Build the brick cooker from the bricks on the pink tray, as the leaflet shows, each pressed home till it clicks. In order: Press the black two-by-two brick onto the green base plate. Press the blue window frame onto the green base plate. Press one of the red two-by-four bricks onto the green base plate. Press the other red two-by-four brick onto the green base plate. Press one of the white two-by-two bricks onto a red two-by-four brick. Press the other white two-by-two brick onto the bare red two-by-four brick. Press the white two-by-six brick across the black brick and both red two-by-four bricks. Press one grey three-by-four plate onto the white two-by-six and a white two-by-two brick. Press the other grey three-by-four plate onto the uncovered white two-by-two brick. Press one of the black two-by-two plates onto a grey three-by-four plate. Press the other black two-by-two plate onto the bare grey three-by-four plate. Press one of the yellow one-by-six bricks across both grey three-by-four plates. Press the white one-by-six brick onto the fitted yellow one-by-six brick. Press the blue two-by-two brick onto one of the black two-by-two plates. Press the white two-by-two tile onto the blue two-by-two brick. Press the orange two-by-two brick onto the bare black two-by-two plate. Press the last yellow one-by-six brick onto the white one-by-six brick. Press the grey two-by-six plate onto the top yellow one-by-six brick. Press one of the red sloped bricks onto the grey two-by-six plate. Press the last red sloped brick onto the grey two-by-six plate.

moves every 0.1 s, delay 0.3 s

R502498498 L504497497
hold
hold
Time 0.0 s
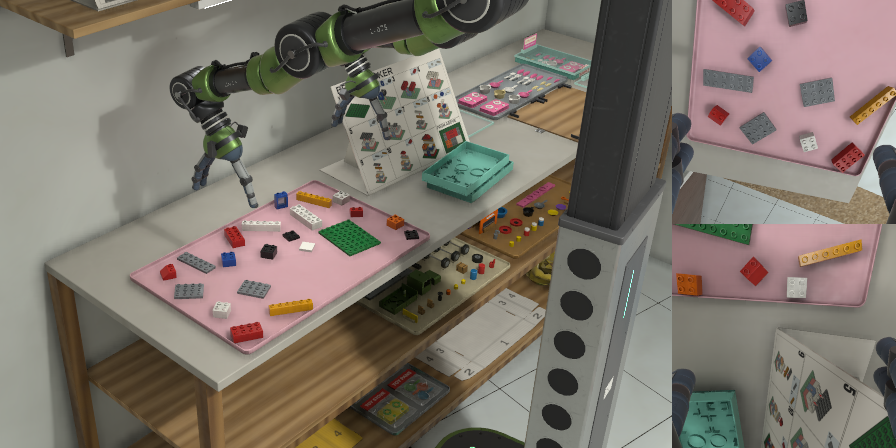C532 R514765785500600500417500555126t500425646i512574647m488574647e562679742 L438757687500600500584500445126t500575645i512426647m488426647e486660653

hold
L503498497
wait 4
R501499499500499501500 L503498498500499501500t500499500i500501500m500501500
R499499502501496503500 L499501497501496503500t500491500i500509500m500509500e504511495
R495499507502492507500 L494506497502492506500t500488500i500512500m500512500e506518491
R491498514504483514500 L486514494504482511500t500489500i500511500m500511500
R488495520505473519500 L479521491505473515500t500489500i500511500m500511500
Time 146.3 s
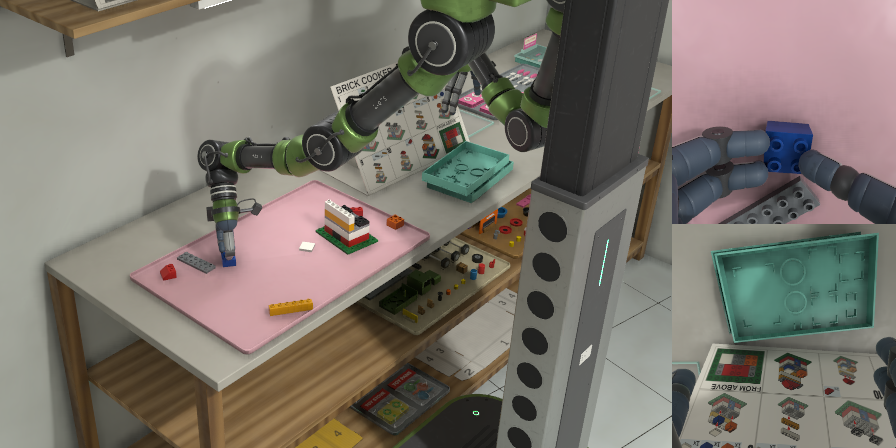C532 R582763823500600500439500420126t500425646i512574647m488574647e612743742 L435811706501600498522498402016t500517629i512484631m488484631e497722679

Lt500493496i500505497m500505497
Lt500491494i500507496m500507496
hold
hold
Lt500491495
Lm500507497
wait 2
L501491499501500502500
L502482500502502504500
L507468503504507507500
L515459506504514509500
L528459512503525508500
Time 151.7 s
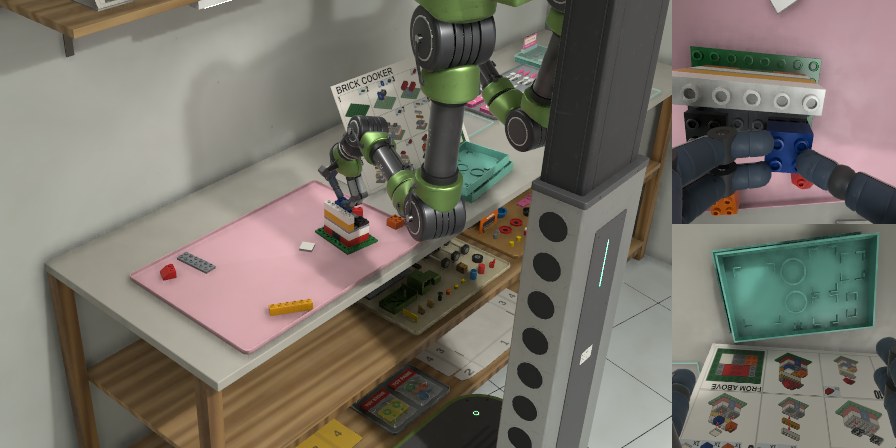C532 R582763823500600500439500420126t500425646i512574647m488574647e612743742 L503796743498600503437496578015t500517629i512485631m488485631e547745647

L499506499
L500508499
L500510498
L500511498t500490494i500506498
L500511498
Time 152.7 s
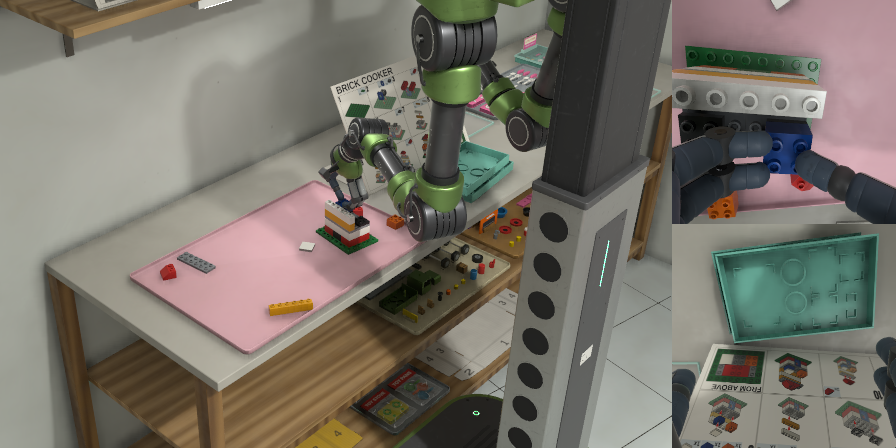C532 R582762823500600500439500420126t500425646i512574647m488574647e612743742 L503797743497600504437496578015t500516628i512484630m488484630e547745648

L500499498t500499500i500500501m500501500
L500498499t500501500i500499500m500499500
hold
L500496499
L500494498i500499500m500499500
L500487498
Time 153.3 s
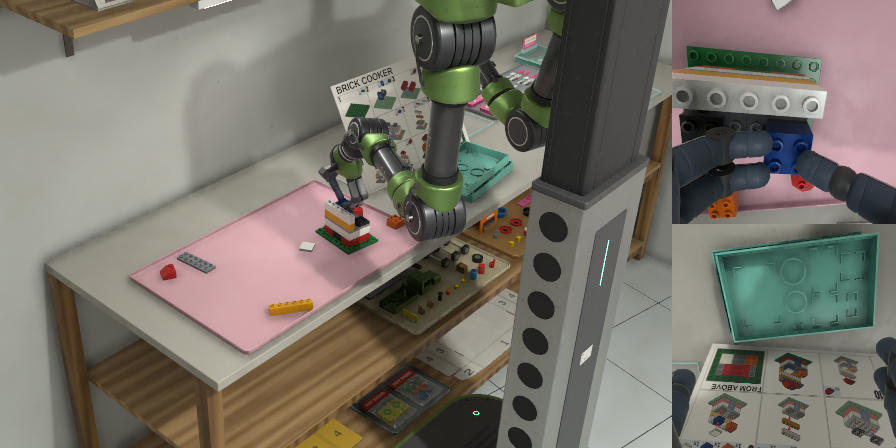C532 R582763823500600500439500420126t500425646i512574647m488574647e612743742 L503797743498600503437496578016t500517628i512484630m488484630e547745647

L498481497500498500500t500501501
L487475487500490500500
L474476475500481500500t500506501i500495500m500495500
L461487462500472500500t500508501i500493501m500493501
L455502456500467500500
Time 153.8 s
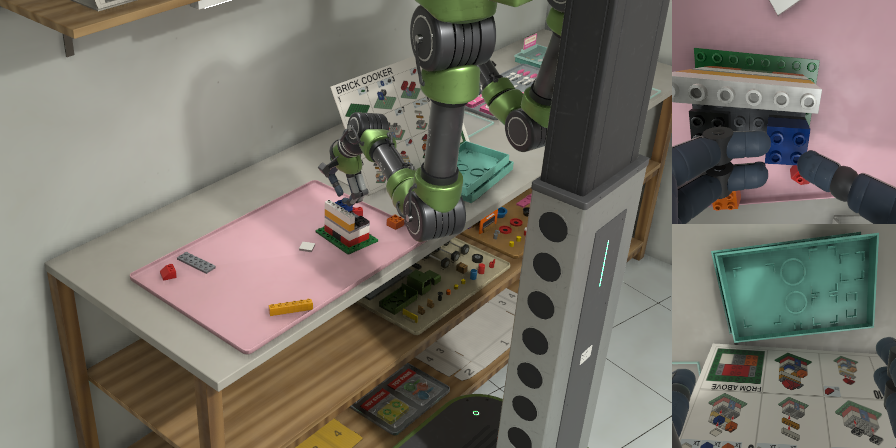C532 R582763823500600500439500420126t500425646i512574647m488574647e612743742 L503793743498600503436497577018t500518628i512483630m488483630e547745648

L455523456500465500500
L460538461500466501500i500498500m500498500
L469549470499471501500
L480551480499478501500
L489542489500485501500
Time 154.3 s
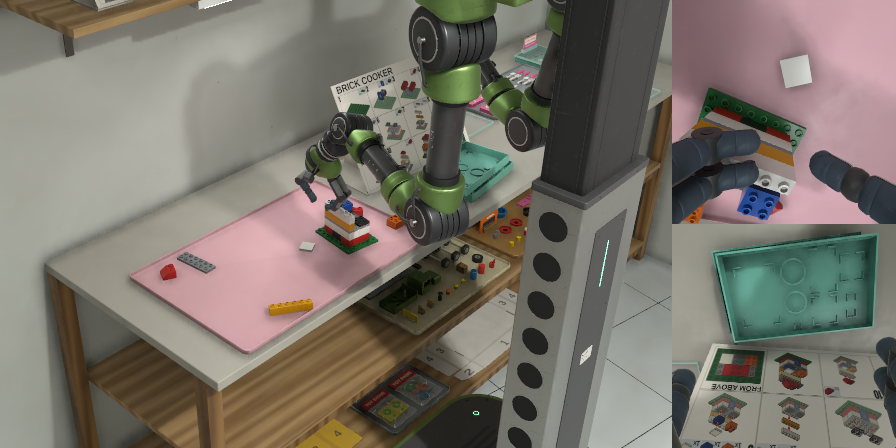C532 R582762823500600500439500420126t500425646i512574647m488574647e612743742 L488792729498600502412497548032t500525630i512476631m488477631e548745645

L495531494500491501500
L498518497
hold
hold
hold
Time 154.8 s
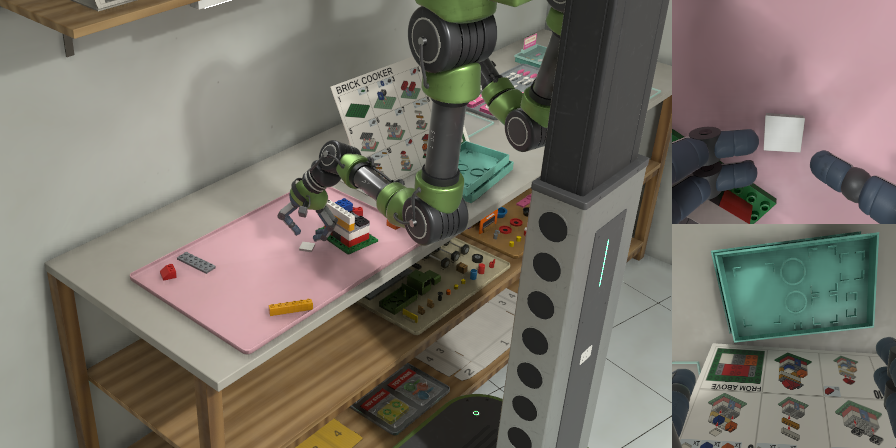C532 R582763823500600500439500420126t500425646i512574647m488574647e612743742 L481809722497600501403497524033t500526630i512476631m488476631e547745645

hold
L501504499
L502509499500501500500
L502512499
L501513499
L501511499
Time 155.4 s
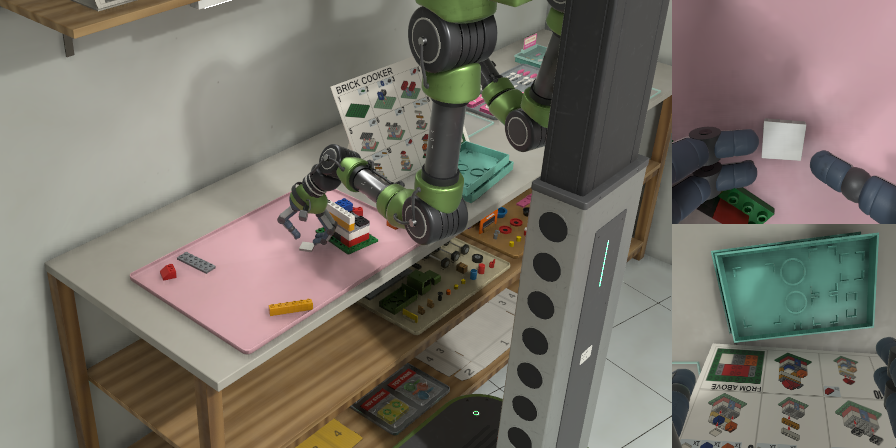C532 R582763823500600500439500420126t500425646i512574647m488574647e612743742 L481811722496600501403496523033t500526630i512476631m488476631e547745646

L500508499
hold
hold
hold
Lt500496500i500504500m500504500
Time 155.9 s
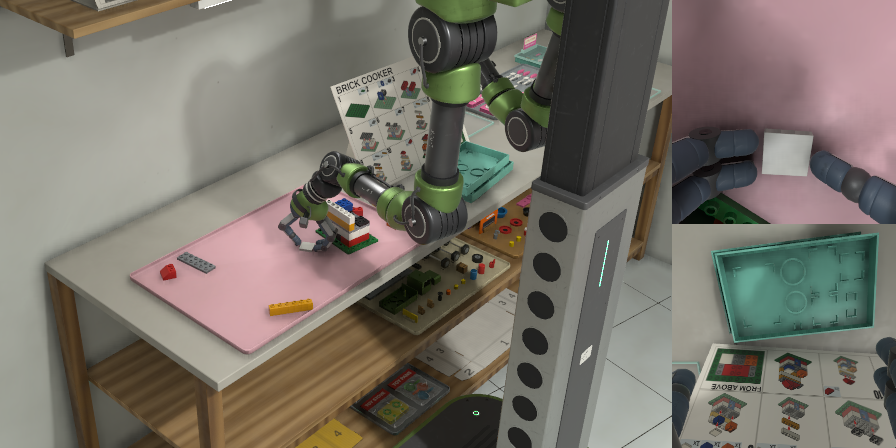C532 R582763823500600500439500420126t500425646i512574647m488574647e612743742 L481815722497600501403496524033t500526630i512476631m488476631e547745646

Lt500495500i500505500m500505500
Lt500495500i500505500m500505500
Lt500499500i500505500m500505500
L501500499t500498499i500501499m500501499
Lt500496498i500502499m500502499
hold
Lt500495498i500503499m500502499
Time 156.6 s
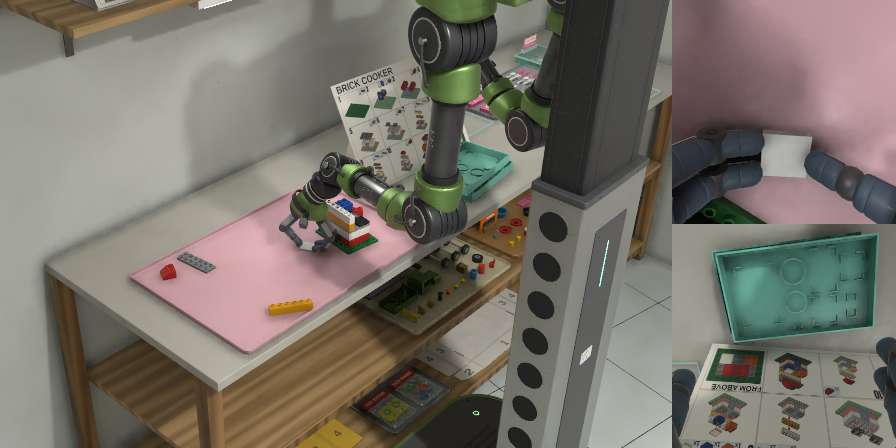C532 R582763823500600500439500420126t500425646i512574647m488574647e612743742 L481815722496600501403496524025t500522630i512480631m488480631e547745646

Lm500503499
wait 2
L500500499
L500497499
L500489499
L501478500500501499500
L504460503500505500500
L509444507500511500500
L519437517500520500500
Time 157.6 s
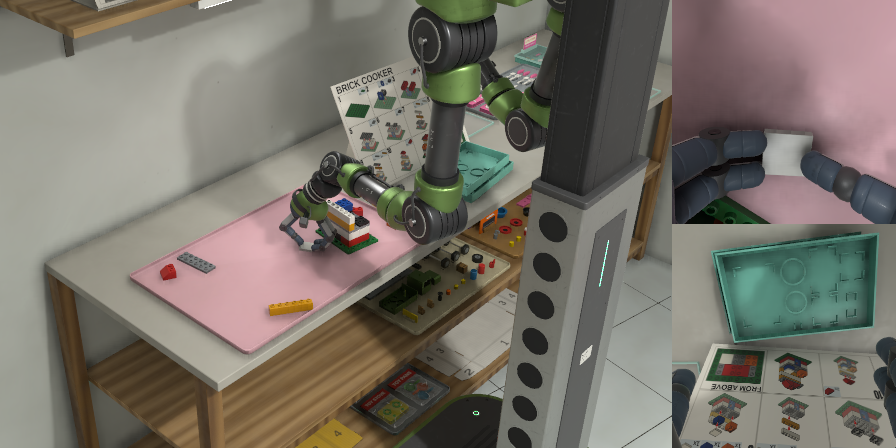C532 R582763823500600500439500420126t500425646i512574647m488574647e612743742 L481814722496600501403496524021t500519628i512481630m488481630e547745646

L529438527500528500500
L539450537500534500500
L545465543501536501500
L544485542501533500500
L539502537501528500500
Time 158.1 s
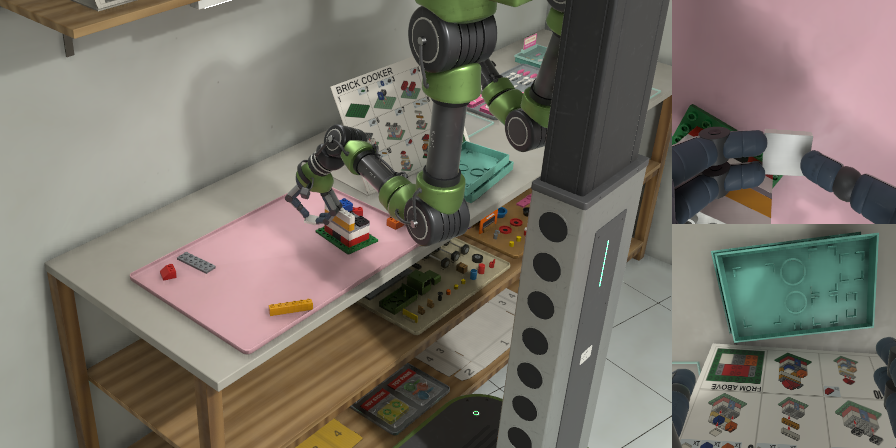C532 R582763823500600500439500420126t500425646i512574647m488574647e612743742 L486795727497600501408496540021t500519628i512481630m488481630e548745645

L527513526501520500500
L516517514501513500500
L508513506
hold
hold
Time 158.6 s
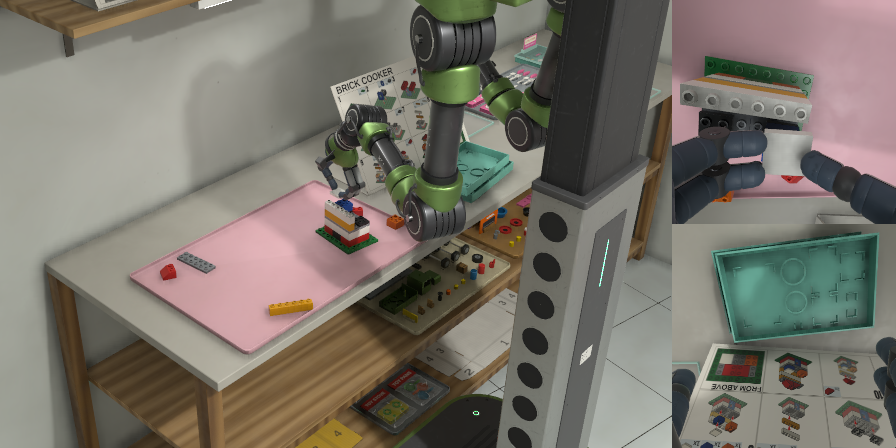C532 R582763823500600500439500420126t500425646i512574647m488574647e612743742 L501789742496600503433495574021t500519628i512481630m488481630e547745648

hold
hold
L501503498
L501506497500500499500
L501508497
L500507498
